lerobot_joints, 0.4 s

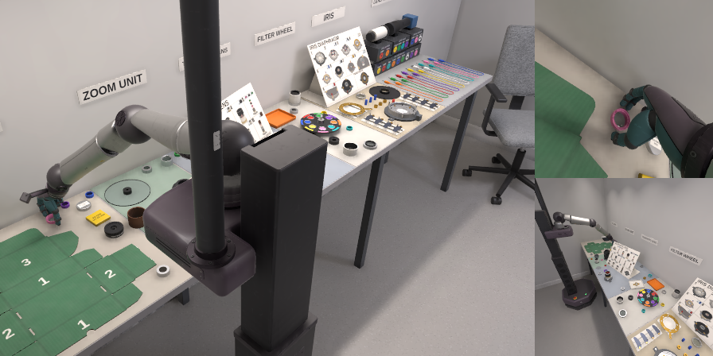R joints 1 103 38 36 84 -23 -115, 759 132 16, 0 0 -100, 100 -1 0, 55, tips 15 12 124, 24 82 125, 6 82 125, -10 40 66, -21 39 60. Torso joints 911. Base. Camera -578 587 1056, 55 -61 -57, -73 -68 3
{"j1.pos": 0.8, "j2.pos": 103.3, "j3.pos": 38.0, "j4.pos": 35.6, "j5.pos": 84.1, "j6.pos": -23.0, "j7.pos": -115.1, "grip.pos": 57, "thumb_x.pos": 15.1, "thumb_y.pos": 12.2, "thumb_z.pos": 124.2, "index_x.pos": 23.9, "index_y.pos": 81.7, "index_z.pos": 125.0, "middle_x.pos": 5.9, "middle_y.pos": 81.8, "middle_z.pos": 125.3, "ring_x.pos": -9.7, "ring_y.pos": 40.1, "ring_z.pos": 66.4, "little_x.pos": -21.3, "little_y.pos": 38.6, "little_z.pos": 59.7, "t1.pos": 911.4, "forward.pos": 0.0, "left.pos": 0.0, "turn_left.pos": 0.0}

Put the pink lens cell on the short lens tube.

{"j1.pos": 0.8, "j2.pos": 103.3, "j3.pos": 38.0, "j4.pos": 35.6, "j5.pos": 84.1, "j6.pos": -23.0, "j7.pos": -115.2, "grip.pos": 25, "thumb_x.pos": 15.1, "thumb_y.pos": 26.8, "thumb_z.pos": 124.2, "index_x.pos": 23.9, "index_y.pos": 66.6, "index_z.pos": 125.1, "middle_x.pos": 5.8, "middle_y.pos": 66.7, "middle_z.pos": 125.3, "ring_x.pos": -9.8, "ring_y.pos": 39.9, "ring_z.pos": 66.5, "little_x.pos": -21.1, "little_y.pos": 38.6, "little_z.pos": 59.8, "t1.pos": 911.4, "forward.pos": 0.0, "left.pos": 0.0, "turn_left.pos": 0.0}
